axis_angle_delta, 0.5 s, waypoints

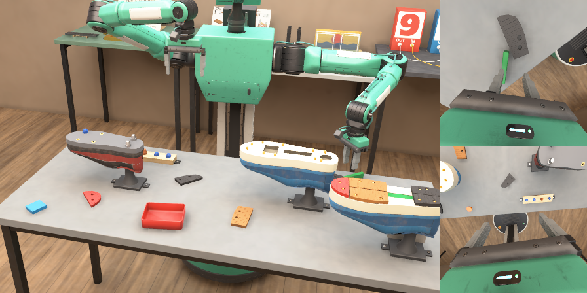R 483 -134 394, 0 0 -100, 0 -100 0, 110. L 442 482 61, -1 0 -100, -85 -52 1, 42. Base. Camera 2044 176 907, -89 -10 -45, -13 99 2

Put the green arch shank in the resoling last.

right position: 0.0 0.0 0.0; rotation: 0.64 -0.77 0.00 0.1
left position: 0.0 0.4 -2.6; rotation: -0.08 -0.04 1.00 1.0
